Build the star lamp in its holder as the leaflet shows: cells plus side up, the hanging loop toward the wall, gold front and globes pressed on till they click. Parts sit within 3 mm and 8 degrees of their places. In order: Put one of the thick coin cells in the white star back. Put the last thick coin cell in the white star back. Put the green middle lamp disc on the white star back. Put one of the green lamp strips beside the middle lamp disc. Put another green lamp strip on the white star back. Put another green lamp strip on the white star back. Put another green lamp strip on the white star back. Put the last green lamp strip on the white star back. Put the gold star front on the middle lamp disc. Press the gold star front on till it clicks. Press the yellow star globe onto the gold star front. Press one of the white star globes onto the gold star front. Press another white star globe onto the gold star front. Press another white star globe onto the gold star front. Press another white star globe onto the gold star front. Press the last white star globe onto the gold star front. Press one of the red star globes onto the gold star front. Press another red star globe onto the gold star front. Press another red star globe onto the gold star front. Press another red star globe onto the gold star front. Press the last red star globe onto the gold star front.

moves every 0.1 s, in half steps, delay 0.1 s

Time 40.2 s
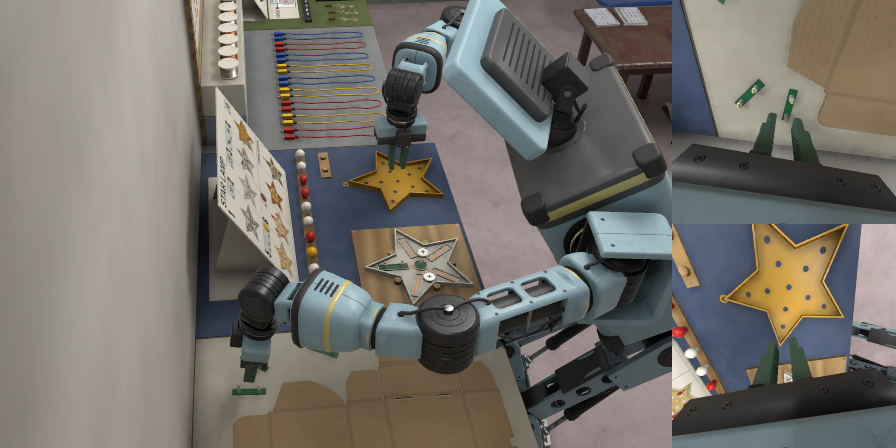C542 R540778620500600499599500517016e582725685 L461791473481598500503500400022e545733452

R502492603 L489520498
R500494599 L497508498
R501496580
R501498554 L500500500
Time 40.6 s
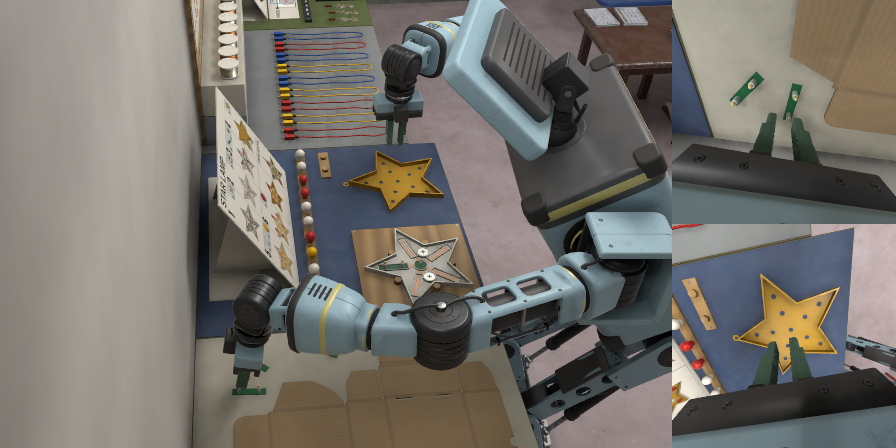C542 R540776640500600499599500517016e597729692 L460794473480598499502500400022e544735453

R501498527
hold
hold
hold
hold
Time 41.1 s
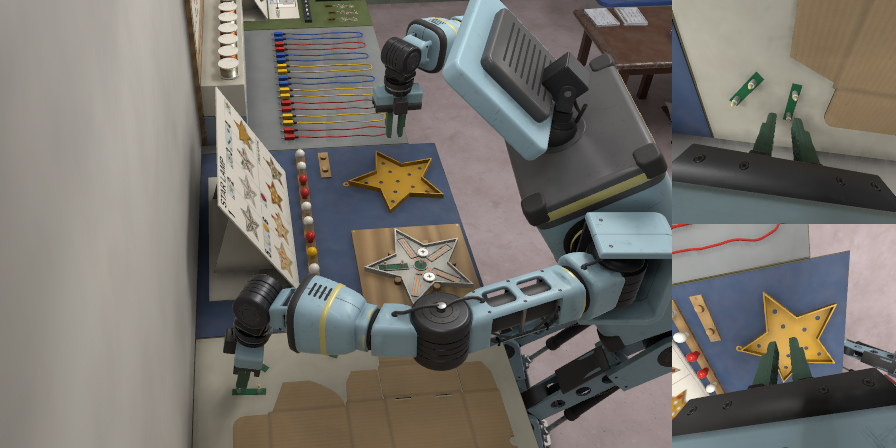C542 R540776644500600500599500517016e600729692 L460794473480598499502500400022e545735453

L496508492499498502500
L493518485501496503500
L492524490
L493520495
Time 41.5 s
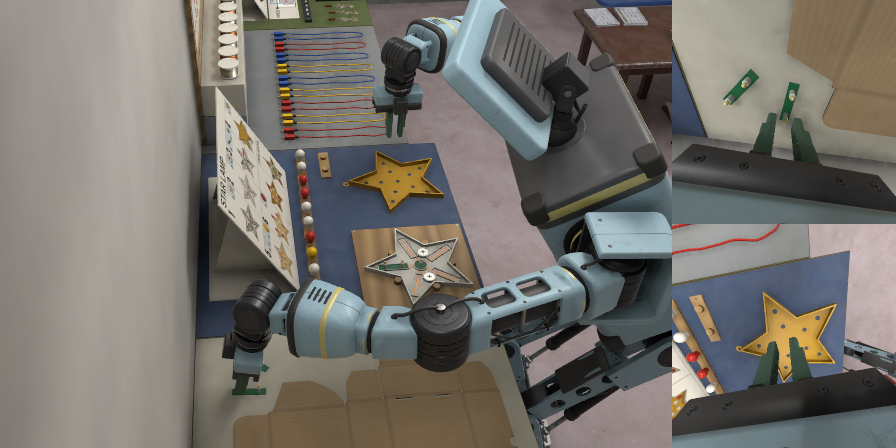C542 R540776644500600500599500517016e600729692 L459797470479598499504500400022e544737453

L497512501
hold
hold
L500500500500500500478
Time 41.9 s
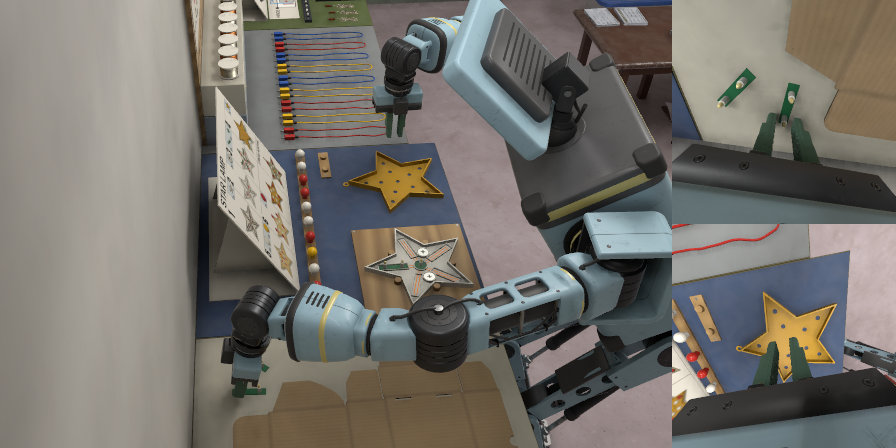C542 R540776644500600500599500517016e600729692 L458799471479598499504500400022e544737454

hold
hold
hold
L500496500
L503472502500498500500
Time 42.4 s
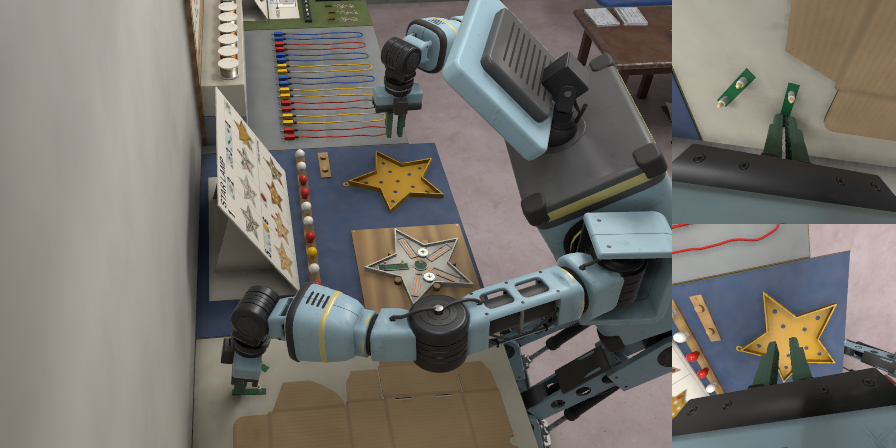C542 R540776644500600500599500517016e600729692 L458799471479598499504500400006e544737454

L511448505500494500500
L530436523500490500500
L553442543500488500500
L570464560498486499500
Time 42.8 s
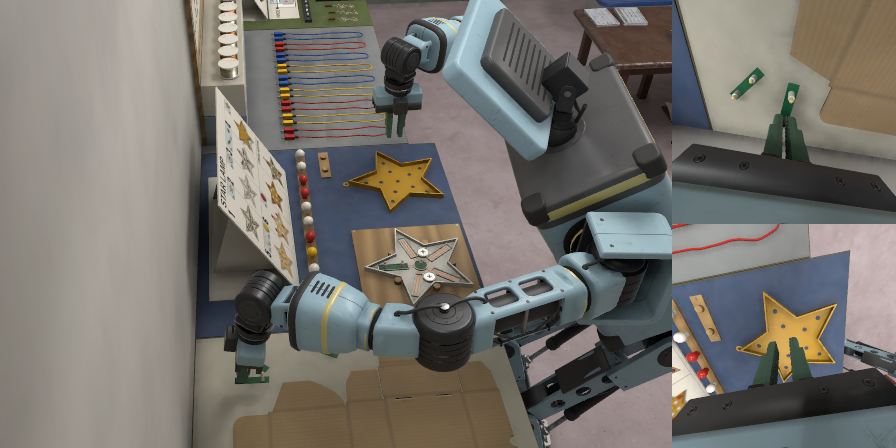C542 R540776644500600500599500517016e600729692 L463788474478598498509500400006e547730448

L577490568499484497500e516480473
L581500573501484498500e510484482
L584500572501486498500e509484487
L584502572501486498500
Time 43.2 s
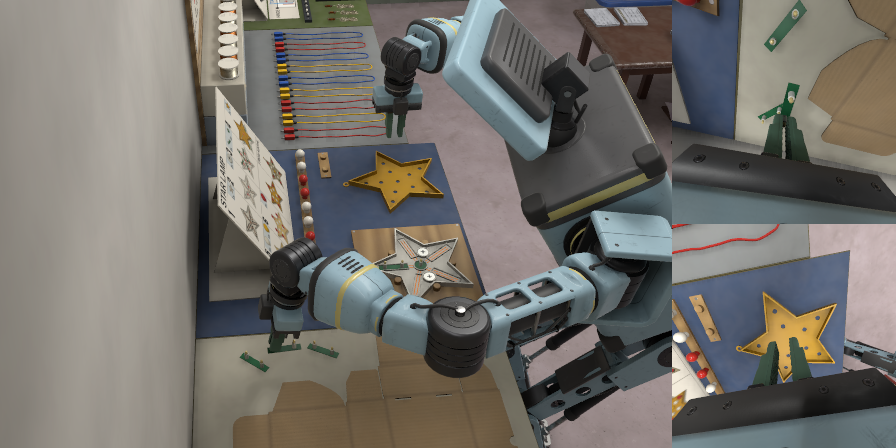C542 R540776644500600500599500517016e600729692 L479785489479598495521500402006e550726443

L584502572501484498500
L584502575501484498500
L583500574500486500500
L581500573500486500500
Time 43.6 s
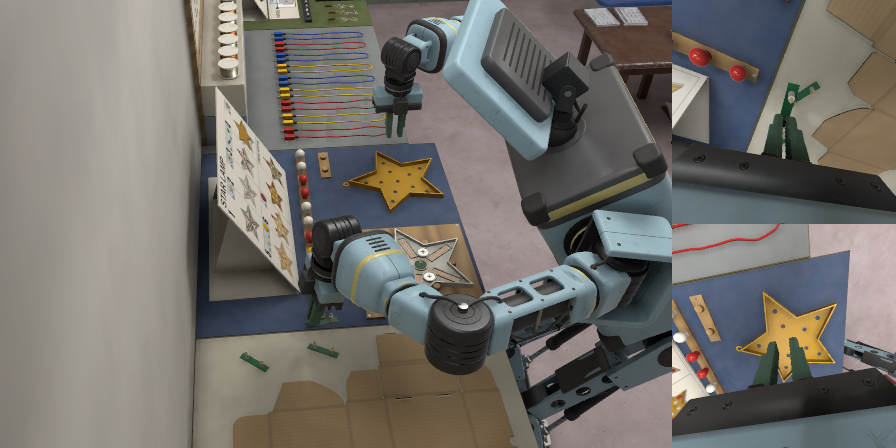C542 R540776644500600500599500517016e600729692 L496785505479598493531500405006e549725446

L584500572499486497500
L581500573499486497500
L581502573501486498500e480490550
L584500572501484498500e480488557
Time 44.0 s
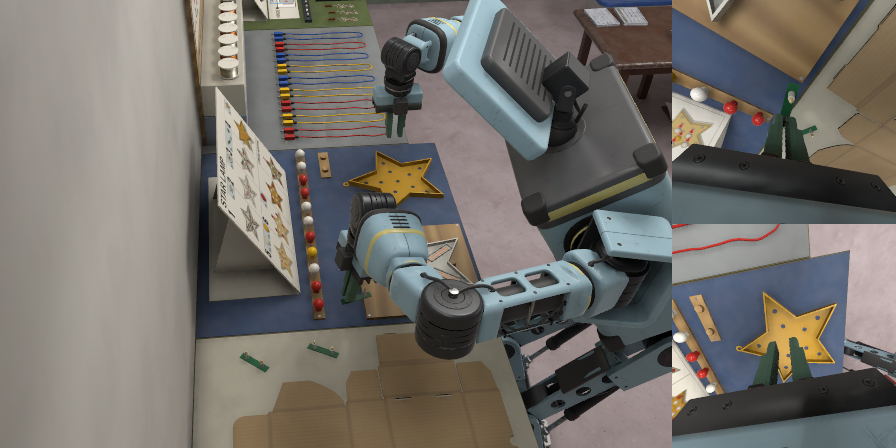C542 R540776644500600500599500517016e600729692 L514785521481598491541500409006e545723455

L584500572500484500500
L581500573500486500500
L581500573500486500500
L584500572501486498500
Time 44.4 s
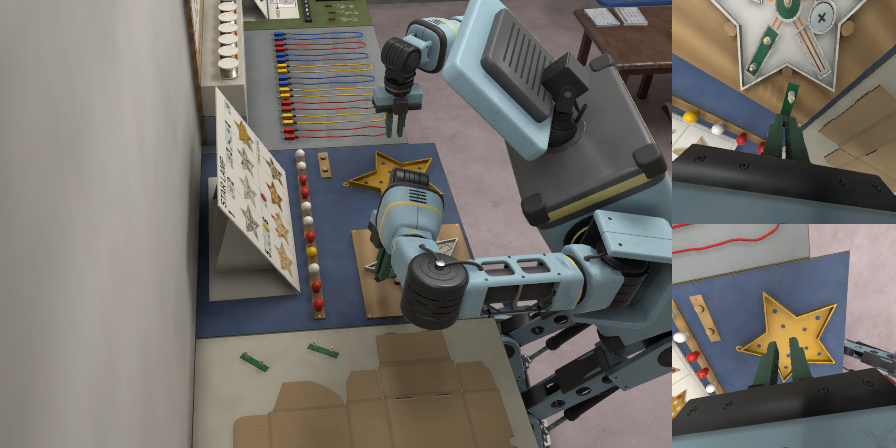C542 R540776644500600500599500517016e600729692 L531785537482598489551500414006e540722470

L582500571501484498500
L584500572501484498500
L581502570500486500500e502494596
L573514563500486500500
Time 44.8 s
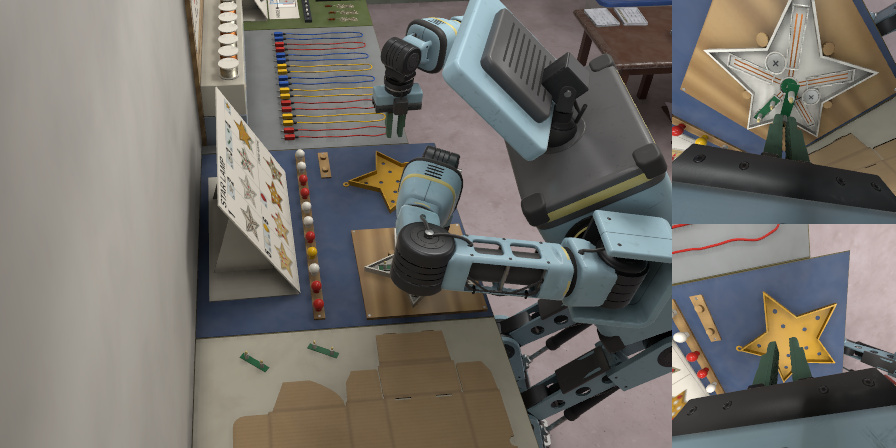C542 R540776644500600500599500517016e600729692 L549785553483598487561500421006e539722490

L559528552500488500500
L533536530501492498500
L510534510
L498520499502498501500
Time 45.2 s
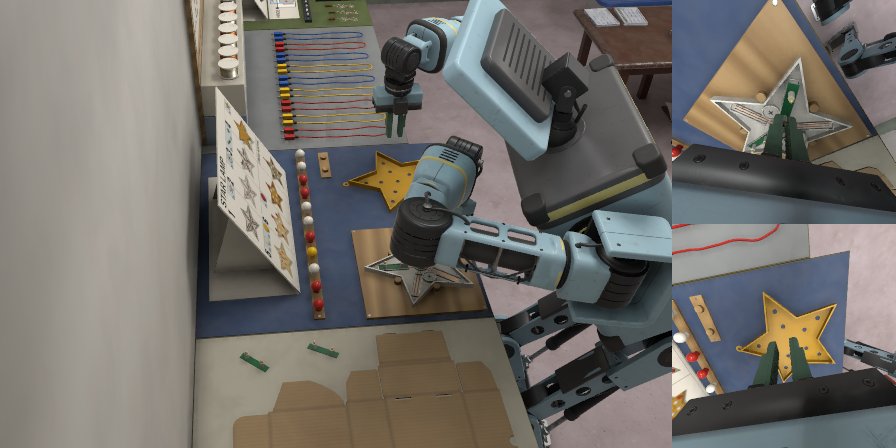C542 R540776644500600500599500517016e600729692 L559791563484598486567500425006e540726500

hold
L500500500500500500500
hold
hold
L495504494493500507500
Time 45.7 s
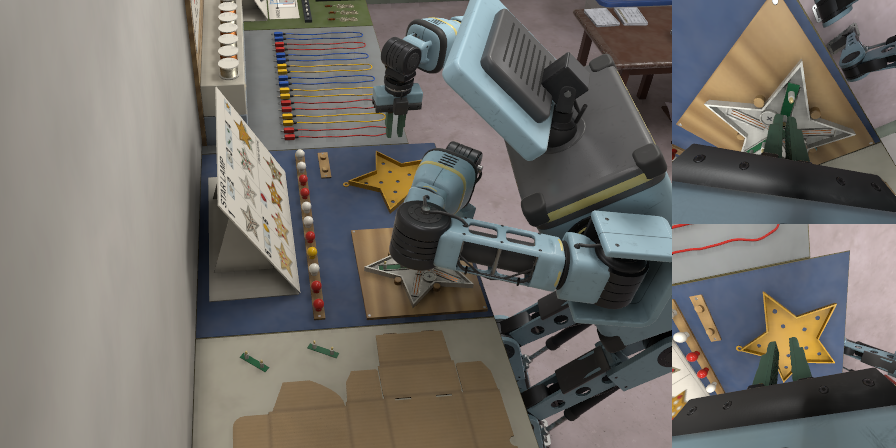C542 R540776644500600500599500517016e600729692 L558793562484598486567500426006e540726500

L494506488488498514500
L496508492
L498508496498500503500
L502506501
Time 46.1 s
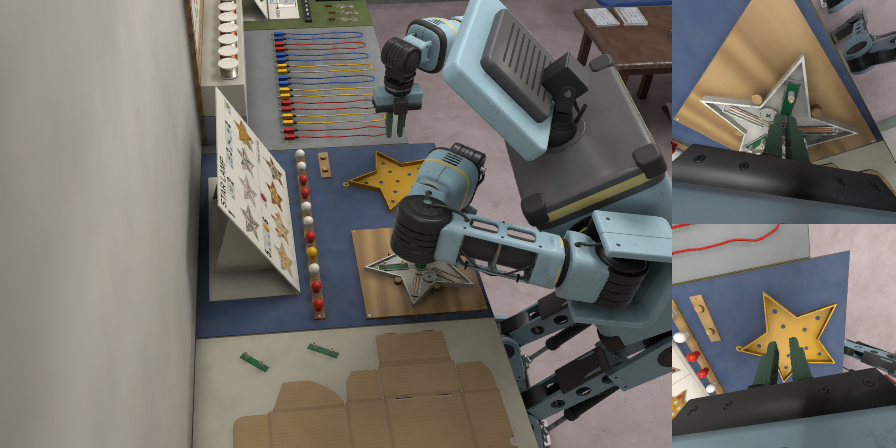C542 R540776644500600500599500516016e600729692 L558795561478596481568500426006e540725503

L505502503
L503502502502500497500
L500504500506500492500
L498508499508500491500
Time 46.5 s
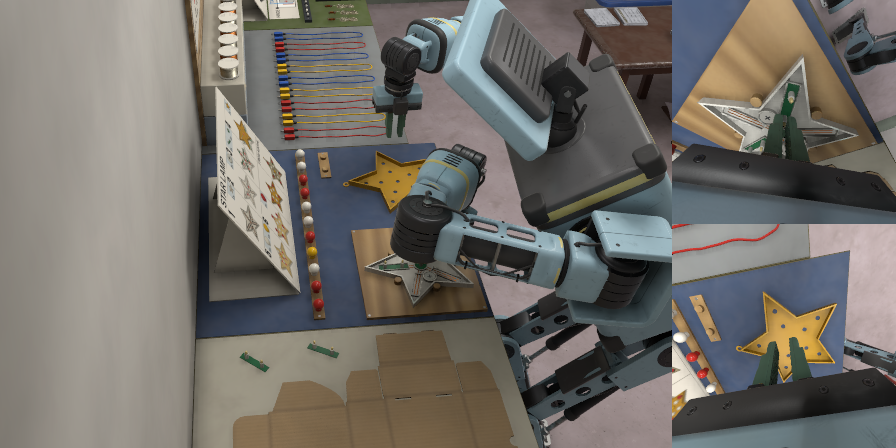C542 R540776644500600500599500517016e600729692 L558795561480596482567500426006e540726502

L498508499507500493500
L500504500503500495500
hold
hold
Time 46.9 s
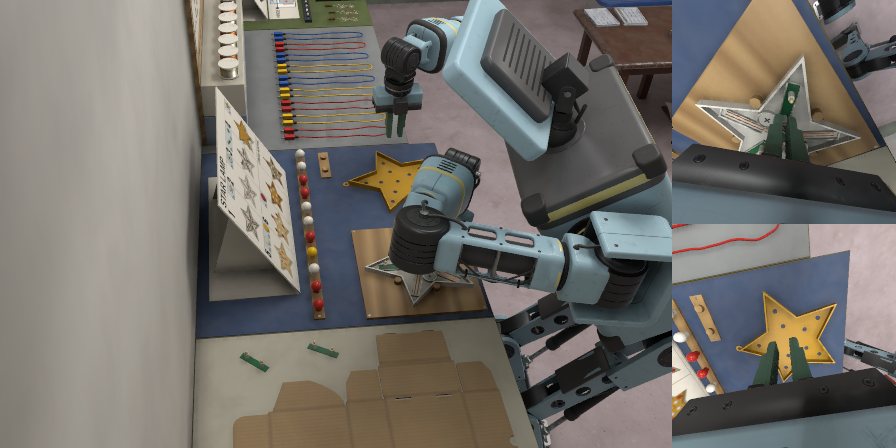C542 R540776644500600500599500517016e600729692 L558796561484598486567500426006e539728499

L500502500500500500510
hold
hold
hold
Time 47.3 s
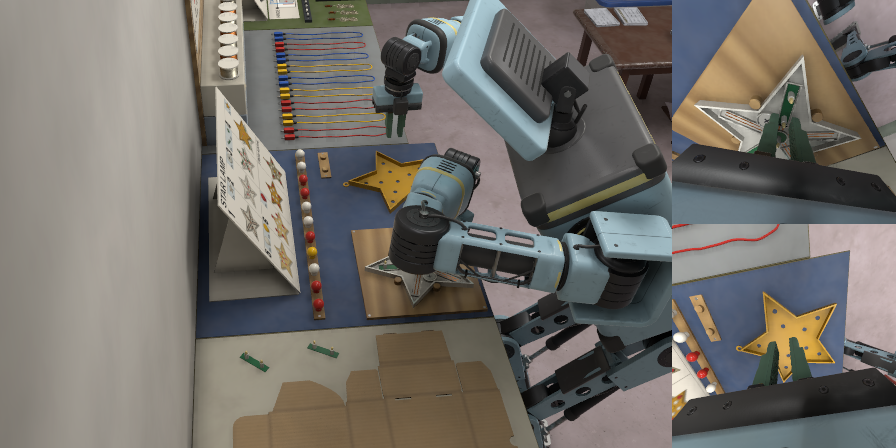C542 R540776644500600500599500517016e600729692 L558797561484598485567500426016e539728499

L500484500
L503460502501500498500
L498450482
L487458445501502498500
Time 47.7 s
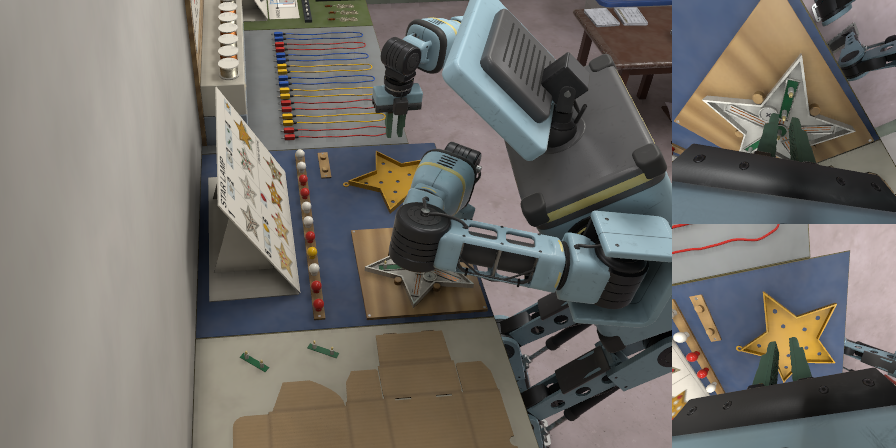C542 R540776644500600500599500517016e600729692 L558790560485598486567500426016e539725497

L476476415502502497506
L470492402502500497500
L469500396502500497500e509494380
L469502396e518496379
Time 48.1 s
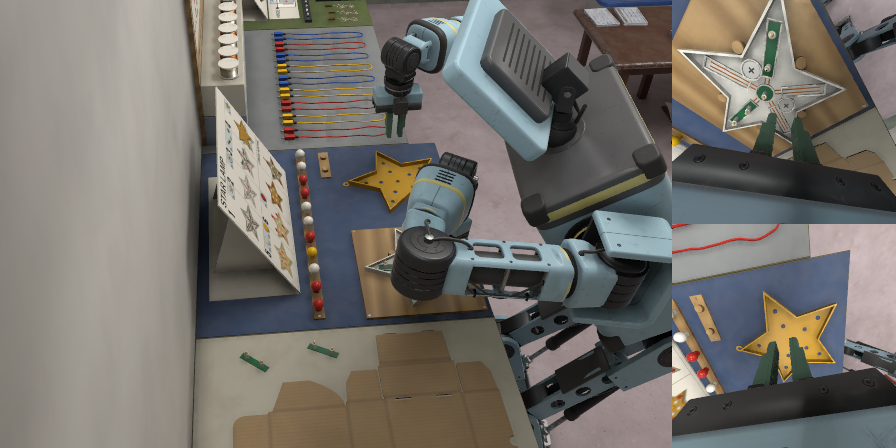C542 R540776644500600500599500517016e600729692 L553787540487598488567500426022e540723473

L469502396501502498500e528502378
L471502398502502497500e538510381
L469500396e549506383
L470504395499500497500e557506389
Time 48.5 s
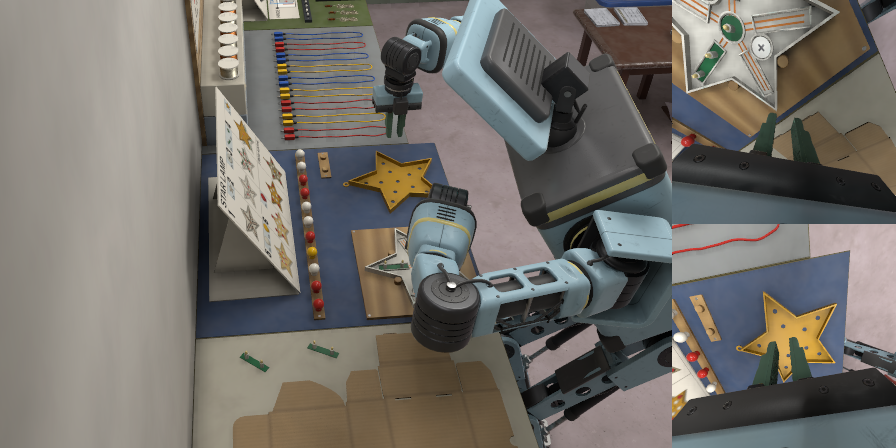C542 R540776644500600500599500517016e600729692 L547787517488599490566500425022e548724447

L469502396501500498500e567504396
L468500398502500497500
L469502396
L469502396499500497500
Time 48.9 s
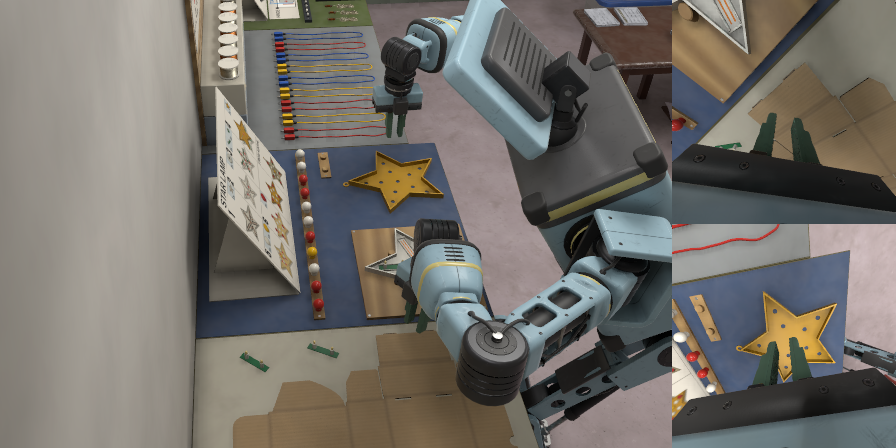C542 R540776644500600500599500517016e600729692 L541787495490599492566500425022e564726425

L471502398501502498500
L471502398502502497500
L471502398
L469502396501500498500
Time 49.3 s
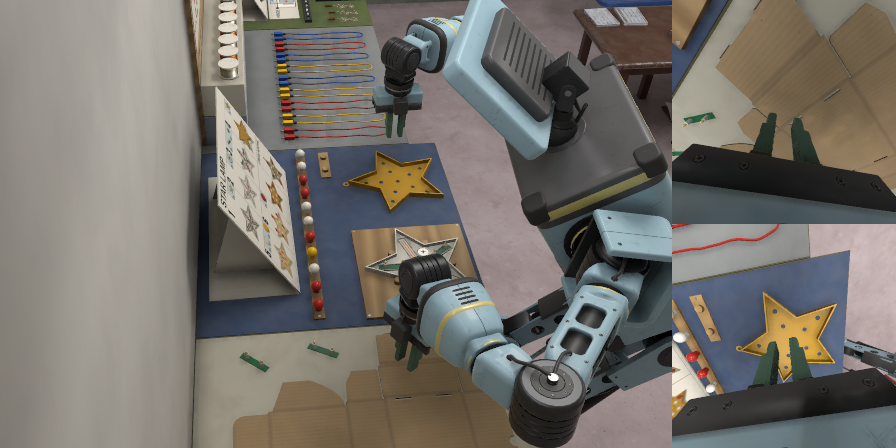C542 R540776644500600500599500517016e600729692 L535788472492600494565500424022e582729412

L469502396501500498500
L470502395501500498500e554502474
L469500396501502498500
L471500398502502497500
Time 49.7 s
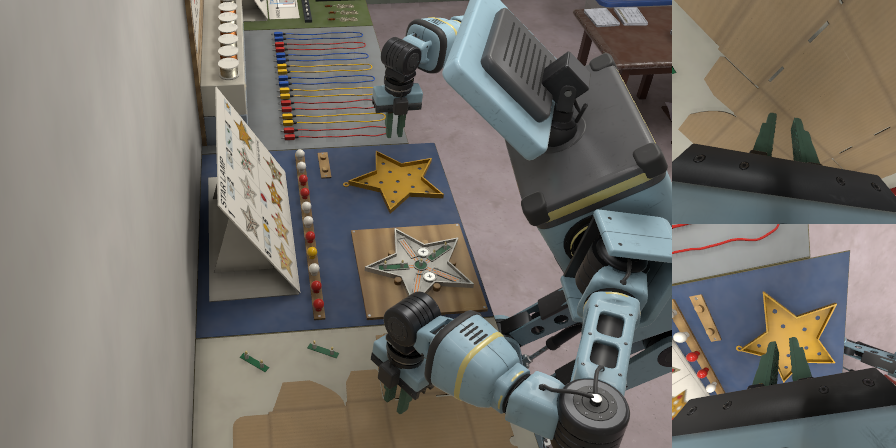C542 R540776644500600500599500517016e600729692 L529788450494600496565501424022e594730407

L471502398
L469502396501500498500
L469500396501500498500
L471502398502500497500
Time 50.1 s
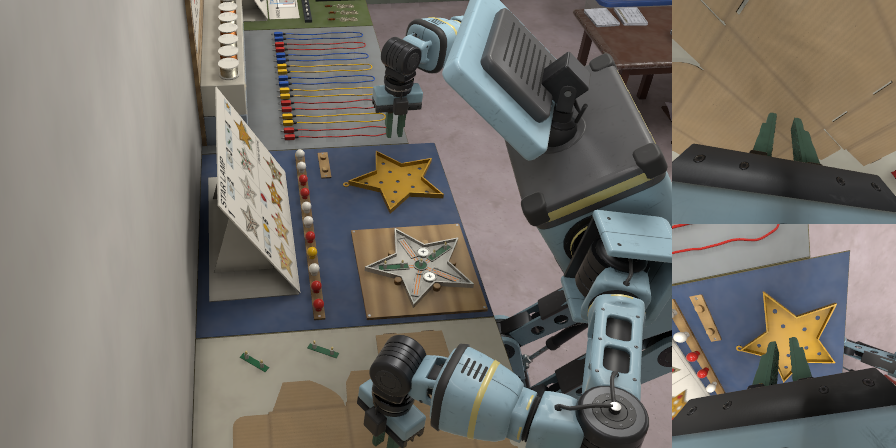C542 R540776644500600500599500517016e600729692 L523788427496600498564501423022e598731405

L471502398
L468502398499502497500e482494505
L469502396499502497500e474492509
L468500398501502498500e467496513
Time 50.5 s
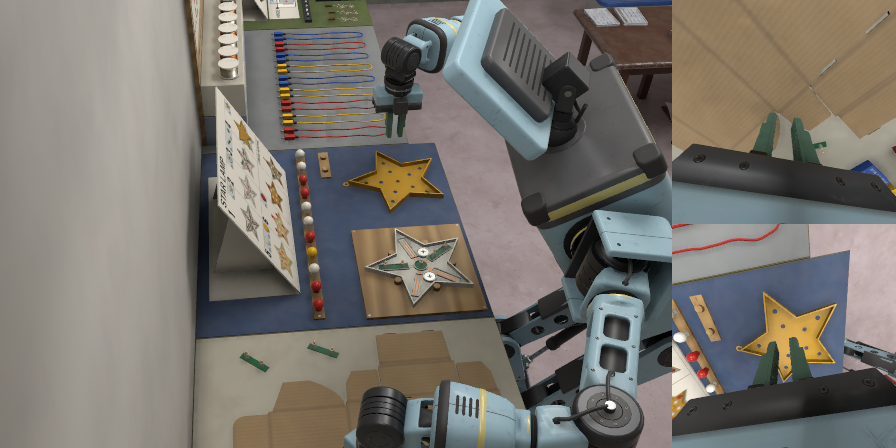C542 R540776644500600500599500517016e600729692 L518789405499600499563500423022e595731407

L472506403e455502515
L472512410501500498500e448502523
L478520434
L488530468
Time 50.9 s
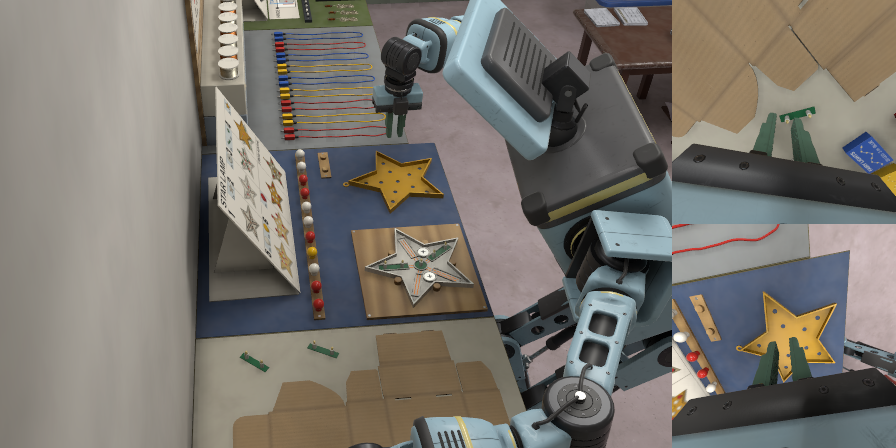C542 R540776644500600500599500517016e600729692 L513791386500600501563501423022e585731410

L496526492498502499500
L497512501
L499502502
hold
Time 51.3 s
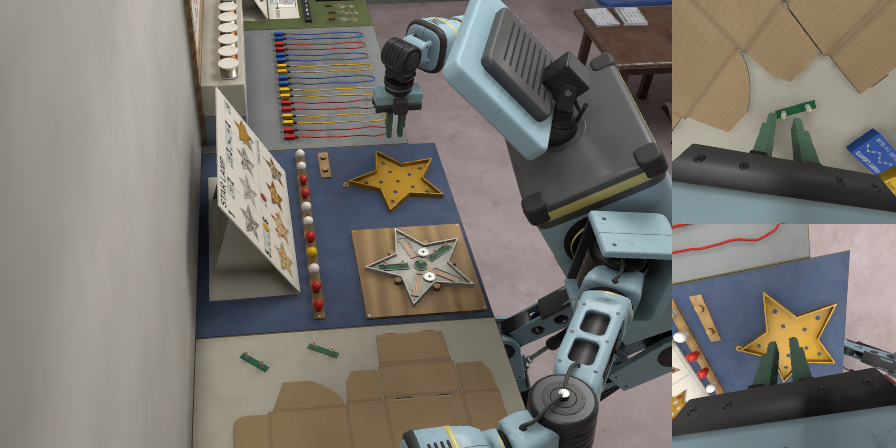C542 R540776644500600500599500517016e600729692 L512795385500600501563500422022e583733411

hold
L499512502499498502500
L499522502
L500524500
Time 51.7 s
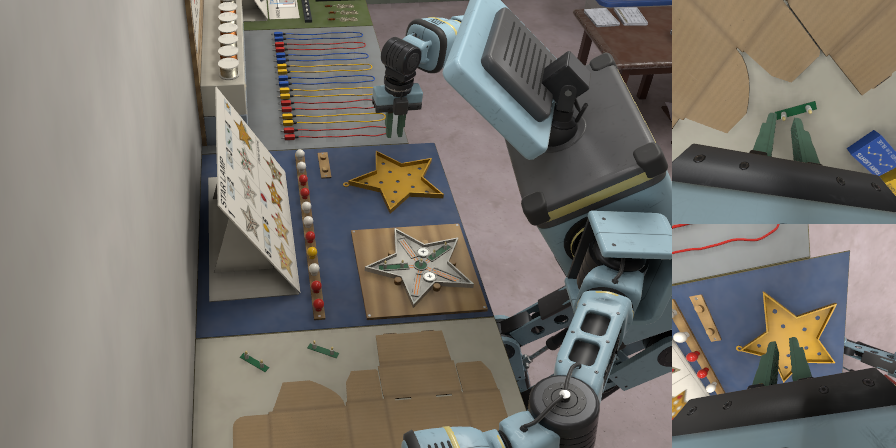C542 R540776644500600500599500517016e600729692 L512797385500600500563500423022e584733411

L500520500
L500512500
hold
hold
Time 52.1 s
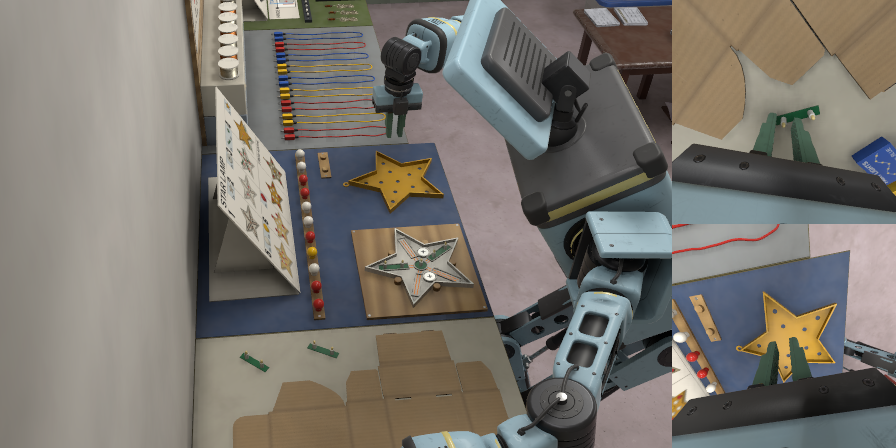C542 R540776644500600500599500517016e600729692 L512800385500600500563500423022e584734411

L500500500500500500478
hold
hold
hold
L500496500
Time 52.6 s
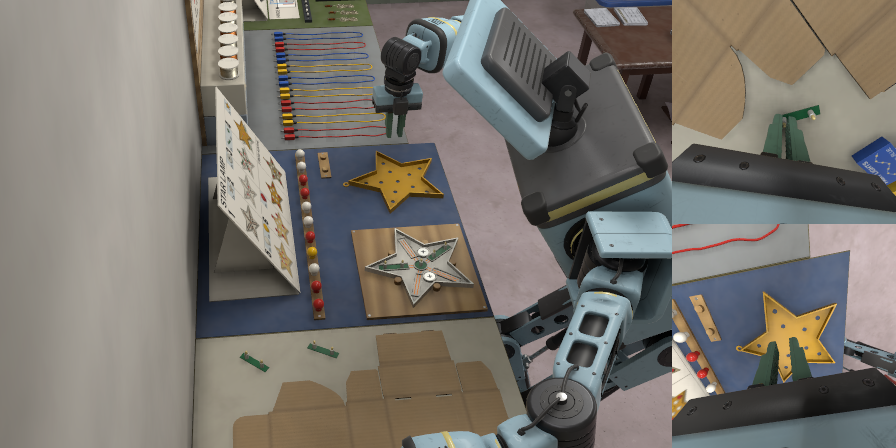C542 R540776644500600500599500517016e600729692 L512800385500600500563500423007e584734411

L501472503
L502448508
L509436533500502500500
L519438561
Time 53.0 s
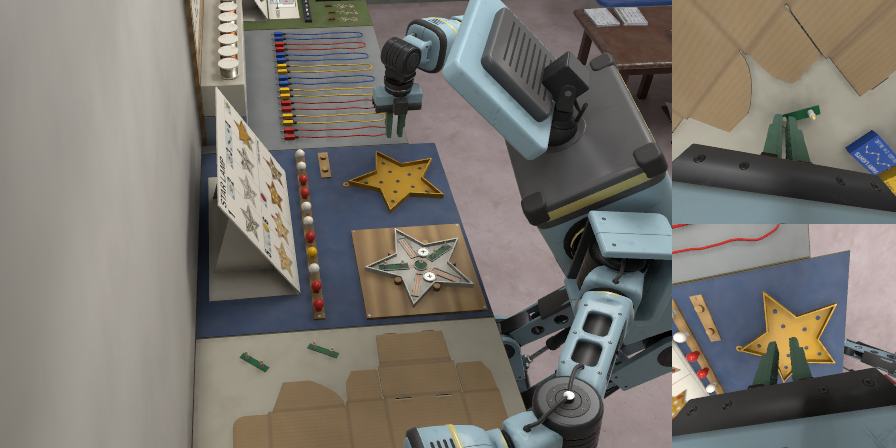C542 R540776644500600500599500517016e600729692 L513791388500600500563500422007e587732410

L527460584500502500500
L532486598501504498500
L532500605
L532502605501502498500
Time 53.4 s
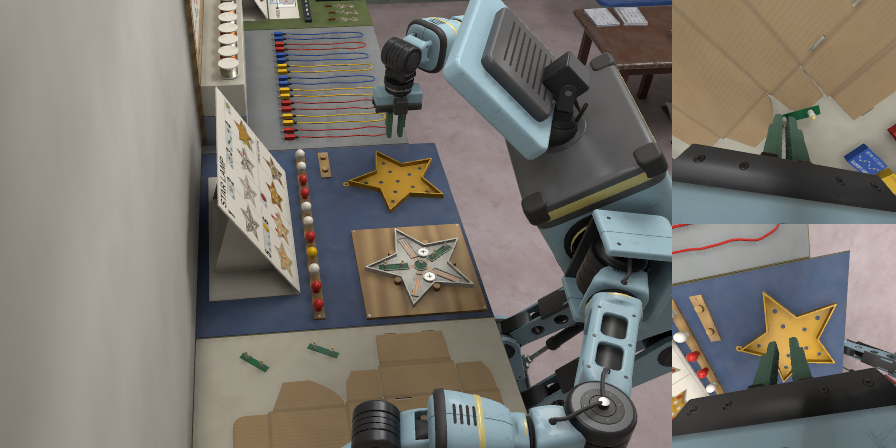C542 R540776644500600500599500517016e600729692 L519786408500600499561500421007e595731406

Re500502500 L532502605e516496494
L534502606503502499500e508494496
L533500608503504499500
L533502608
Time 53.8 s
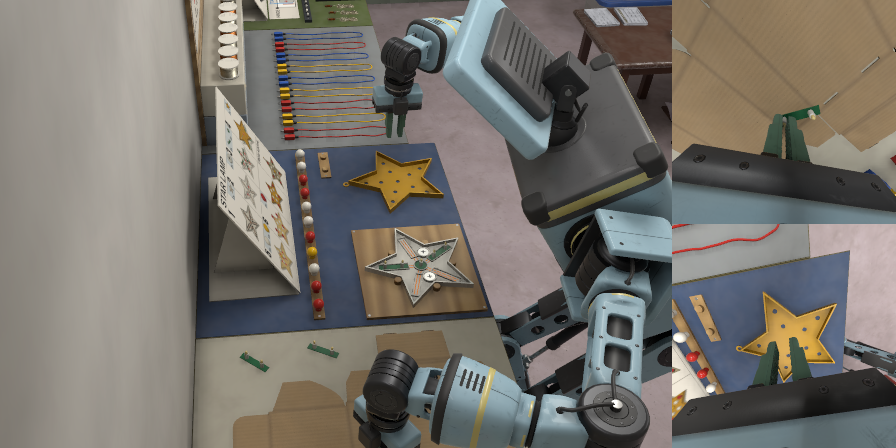C542 R540776644500600500599500517016e600729692 L525786430499600500560500420007e598730406

L531502606501502498500
L532502605501502498500
L534502606501504498500e468492512
L532500605e457488517
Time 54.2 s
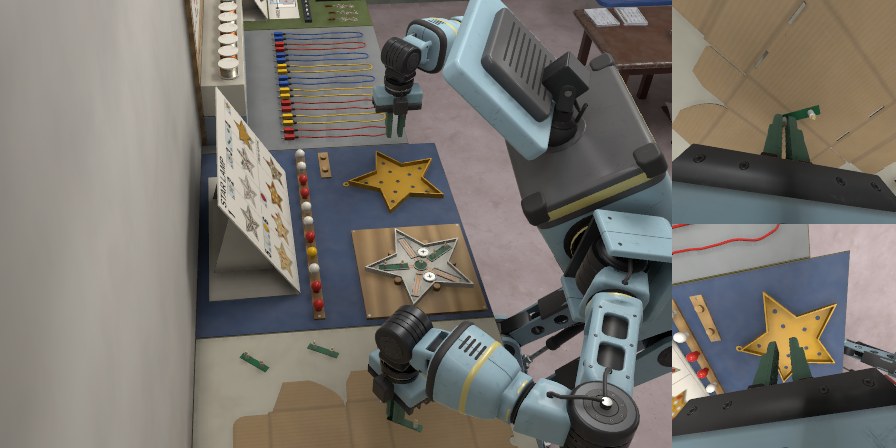C542 R540776644500600500599500517016e600729692 L532786453500600499558499419007e593730407

L531500606e452488520
L532502605500502500500e446490526
L532500602502504501500e441490532
Re501494498 L532500605503504499500e432492538
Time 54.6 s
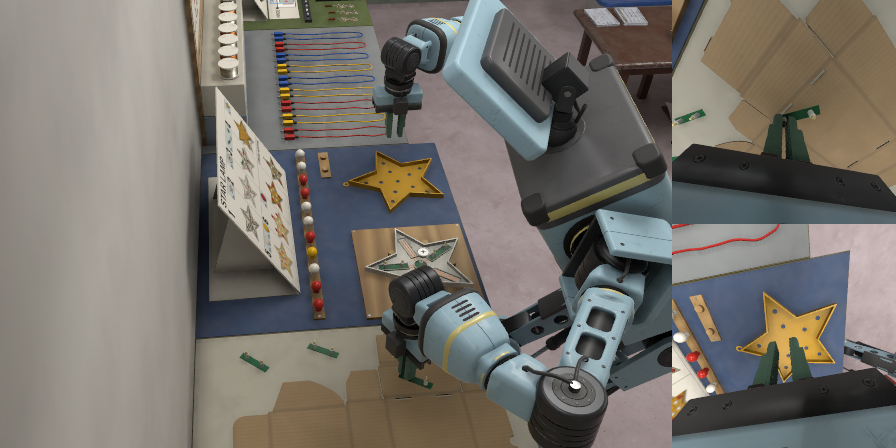C542 R540776644500600500599500517016e599730692 L538786476499600499557500418007e581727413

L532500605e427488549
L532500605500502500500
L532500605500504500500
L532500605
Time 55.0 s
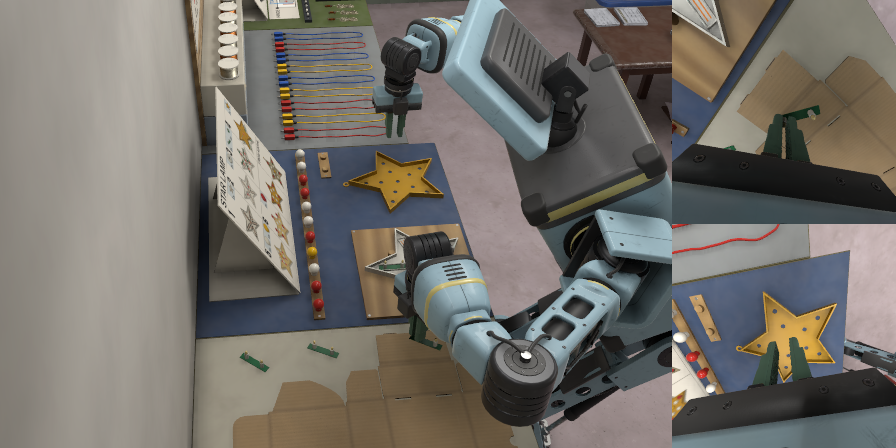C542 R540776644500600500599500517016e600729692 L544786499500600499555500417007e564725425

L532500605501502498500e427486585
L532500602503502499500
L531500604
L532500605500504500500
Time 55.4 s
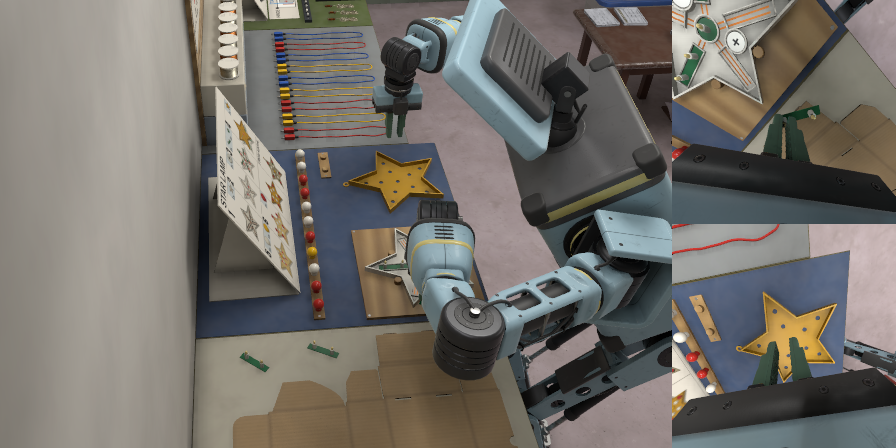C542 R540776644500600500599500517016e600729692 L551786521500600500554500416007e549723445

L533500603e453492611
L532502602503502499500e466492610
L529514593503502499500
L524528577
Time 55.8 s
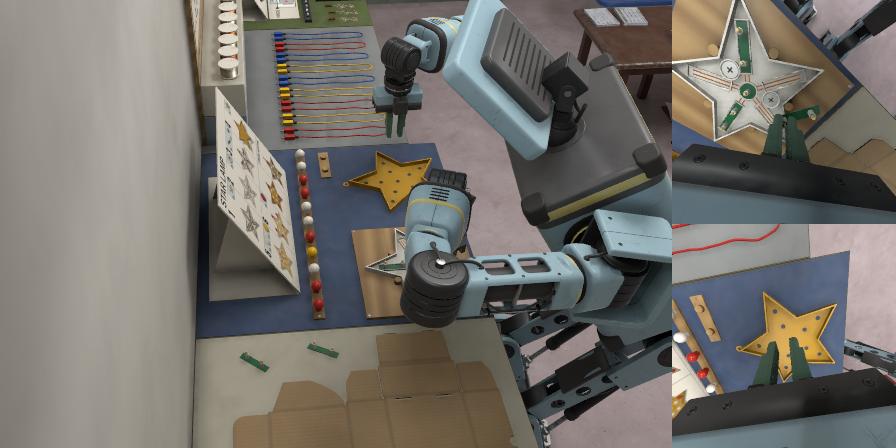C542 R540776644500600500599500517016e600729692 L557787543500600499552500415007e540722469

L514534546
L506532516502502501500
L500520500
L499508497
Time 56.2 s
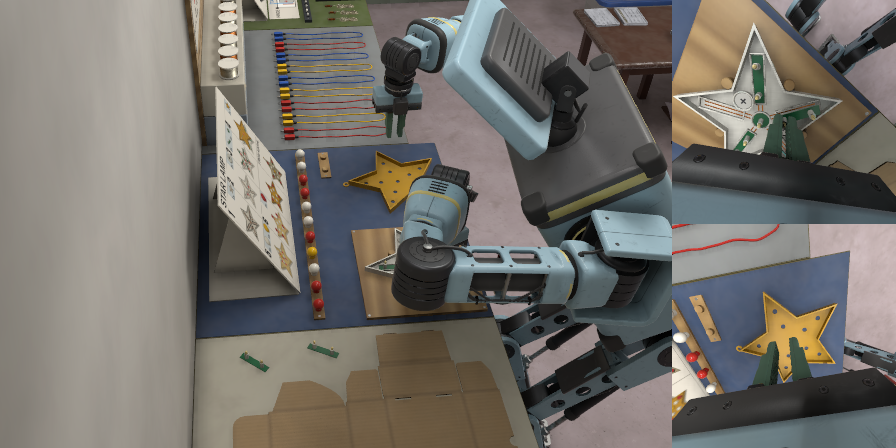C542 R540776644500600500599500517016e600729692 L559793549500600500551500414007e539726476

hold
hold
L503502499504500508500
L504506501510502514500
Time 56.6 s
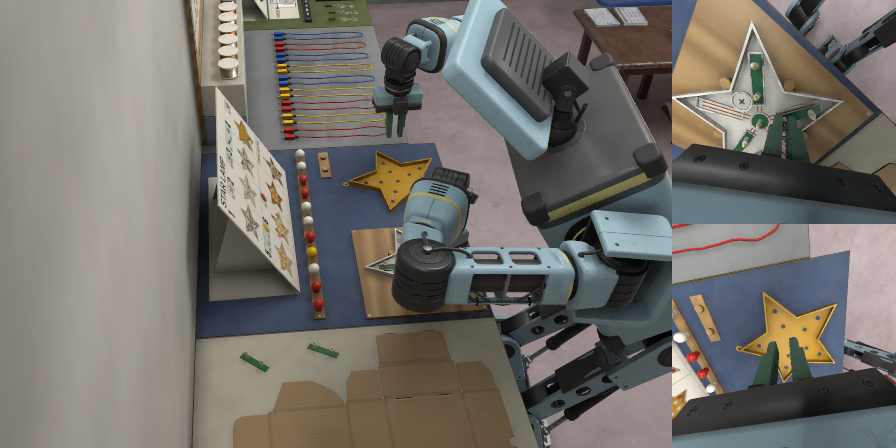C542 R540776644500600500599500517016e600729692 L559794549497600501551502414007e539726476

R500500500 L503508499506502512500
L501510498
L501506498
L504502498
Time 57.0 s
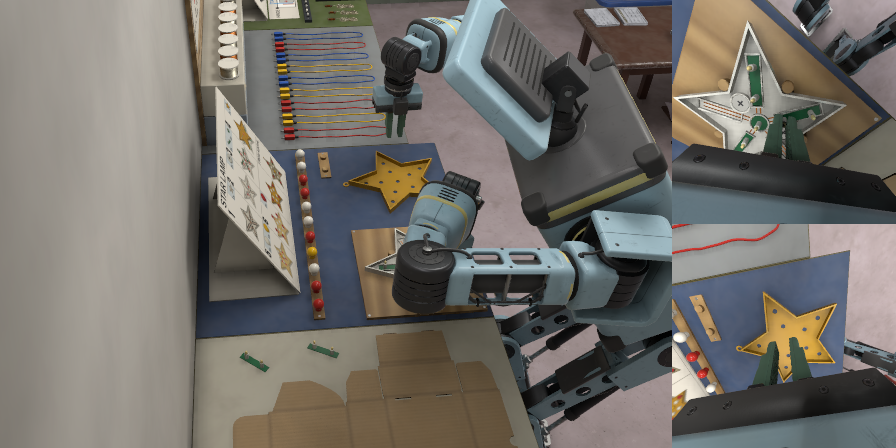C542 R540776644500600500599500516016e600729692 L559796549492600504550507414007e539727476

L504502498498500496500
L500504500496500492500
L499506502495500489500
L499508502495500489500
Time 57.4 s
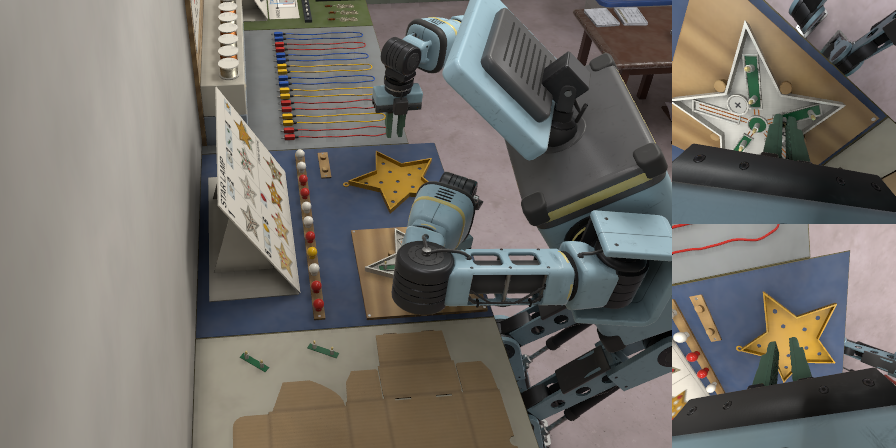C542 R540776644500600500599500517016e600729692 L560796548497600502550503414007e539728476

hold
hold
L502500501500500500500
hold
L500500500500500500510
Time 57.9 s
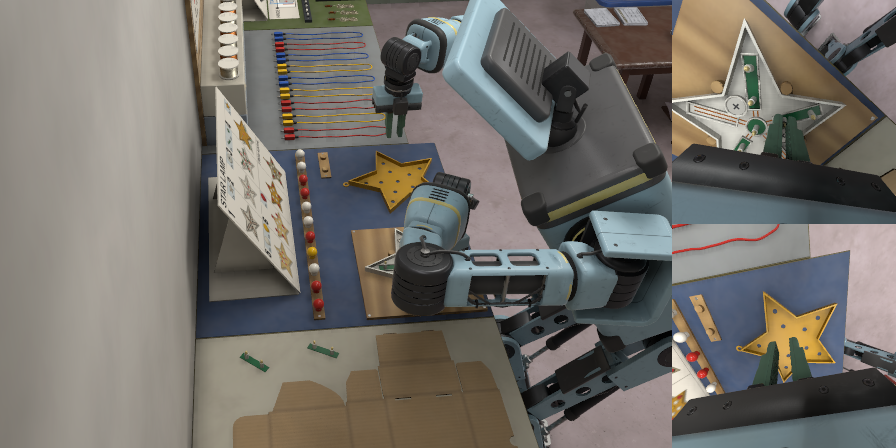C542 R540776644500600500599500517016e600729692 L559797548500600500551500414007e539729476

L500500500500500500509
hold
hold
L500496500
L500474500
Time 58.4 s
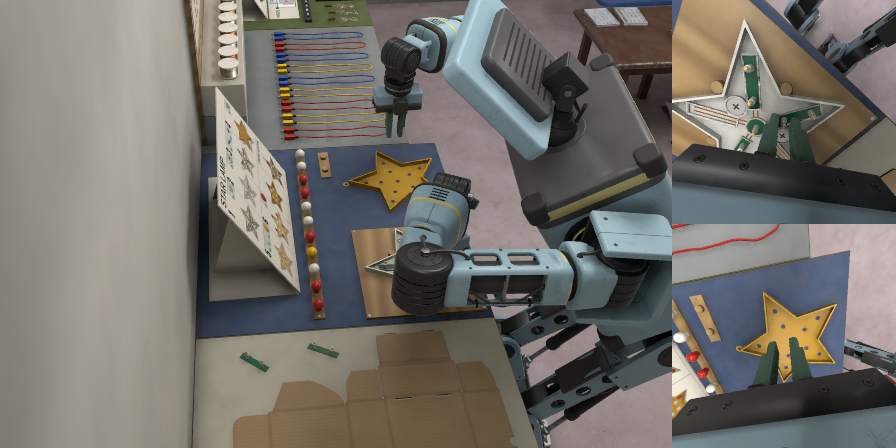C542 R540776644500600500599500517016e600729692 L560797549500600500551500414016e539728476

L493450495500498500500
L468452473500494500500
L441466448500490500506e514476427
L426484432500490500500e519488416
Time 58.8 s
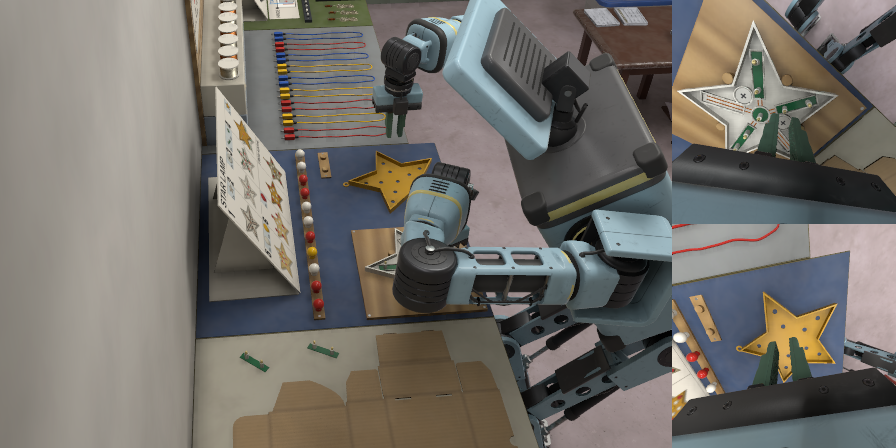C542 R540776644500600500599500516016e600729692 L555788545500600500553500415016e540723468

L421496428498488499500e521498420
L422504427498488499500
L419504427500490500500
L417504426499490502500
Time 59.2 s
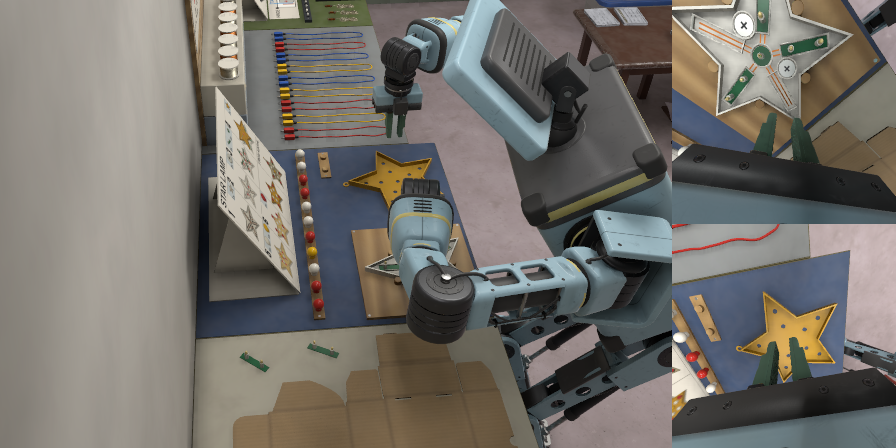C542 R540776644500600500599500517016e600729692 L539787529500600500560500420022e546724451

L419502427499488502500
L419502427500488500500
L419502427500490500500e521502463
L419502427499490502500e518500471
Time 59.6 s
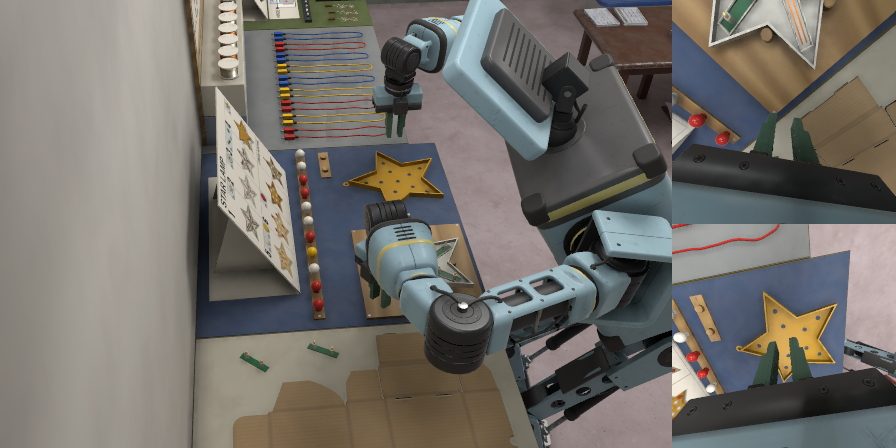C542 R540776644500600500599500517016e600729692 L522788513501600500567500425022e551726441

L422502430499488502500e513504477
Re497498501 L427510433500490500500e507510486
L436516441500490500500e506510492
Re500494500 L457522463
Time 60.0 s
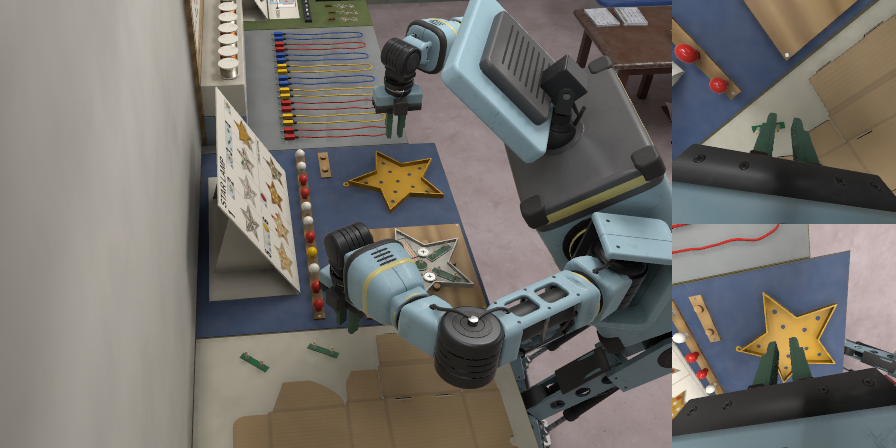C542 R540776644500600500599500516016e600728692 L506789497501600500572500431022e553727438

L486534485497496501500
L500524500
hold
hold
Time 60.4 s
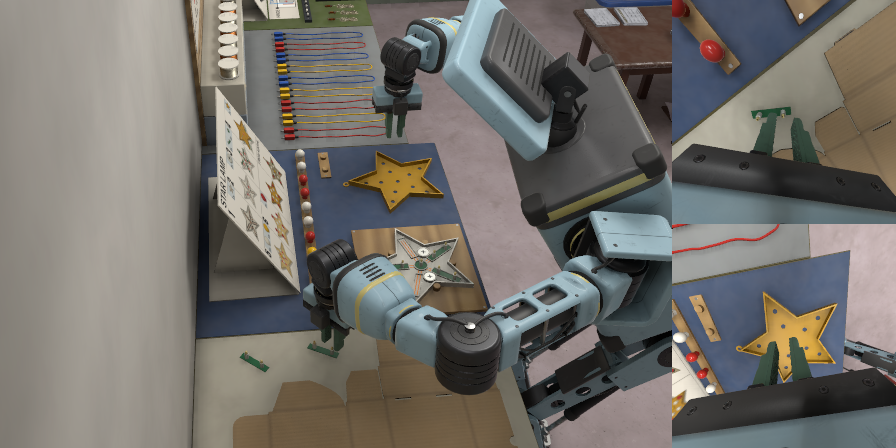C542 R540776644500600500599500517016e600729692 L502794494500600499574499433022e553730438

L500500500
L500502500
L499512502502500501500
L497524501
